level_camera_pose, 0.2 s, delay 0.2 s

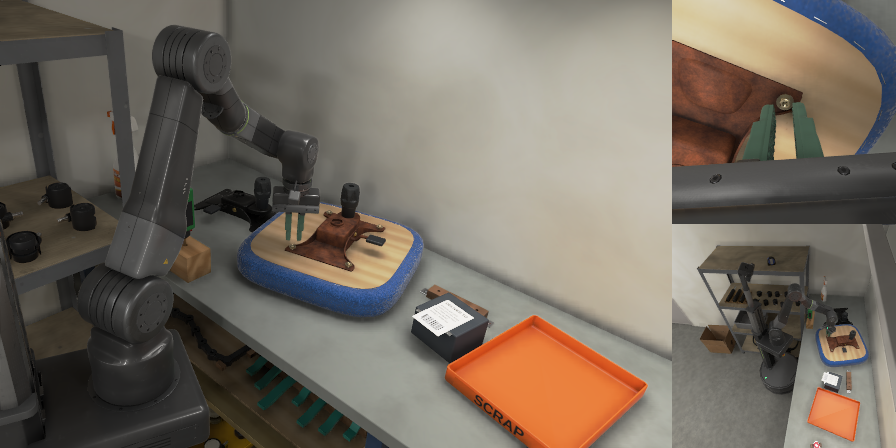R -43 666 1166, 0 100 0, -100 0 -8, 15. Base. Camera 1711, 4 47 88, 100 -9 0
R489666541500600500400500492015 B500500500

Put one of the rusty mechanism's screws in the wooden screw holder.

R489668542500600500400500493015
